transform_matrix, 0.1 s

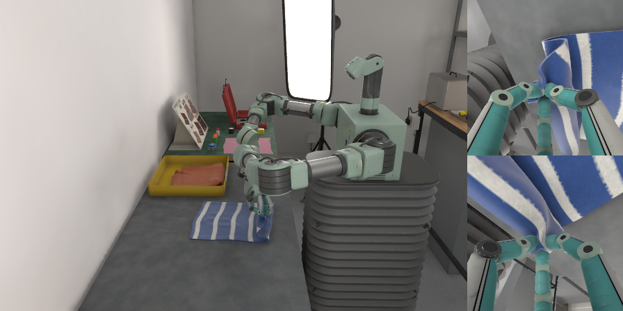R 397 -112 792, -28 -1 -96, 25 -97 -7, 7, tips 0 -18 144, 11 2 145, -5 -2 145. L 397 106 799, -28 0 -96, 93 26 -27, 5, tips 0 6 145, 7 -8 146, -13 -9 143. Base. Camera 438 1414 1542, 5 -93 -37, -100 -5 -2
right matrix: 0.929 0.249 -0.275 0.397 0.258 -0.966 -0.005 -0.112 -0.267 -0.066 -0.961 0.792; gripper: 0.007; thumb: 0.000 -0.018 0.144; index: 0.011 0.002 0.145; middle: -0.005 -0.002 0.145
left matrix: -0.250 0.927 -0.279 0.397 0.965 0.261 0.001 0.106 0.074 -0.270 -0.960 0.799; gripper: 0.005; thumb: 0.000 0.006 0.145; index: 0.007 -0.008 0.146; middle: -0.013 -0.009 0.143
base: 0.000 0.000 0.000

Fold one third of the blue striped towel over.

right matrix: 0.942 0.253 -0.220 0.370 0.259 -0.966 -0.001 -0.108 -0.213 -0.056 -0.976 0.800; gripper: 0.014; thumb: 0.000 -0.001 0.135; index: -0.016 -0.009 0.126; middle: 0.022 -0.013 0.123
left matrix: -0.255 0.942 -0.217 0.373 0.965 0.261 0.000 0.109 0.056 -0.210 -0.976 0.809; gripper: 0.011; thumb: 0.000 -0.015 0.132; index: -0.019 0.011 0.124; middle: 0.004 0.002 0.131
